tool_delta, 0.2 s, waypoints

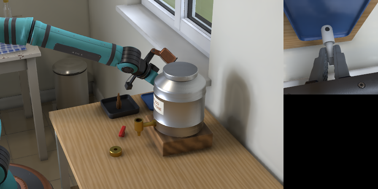R 77 916 1706, 58 71 40, -57 0 82, 11. Camera 1843, 0 49 87, 100 1 0

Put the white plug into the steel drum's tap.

R481485443501500500489
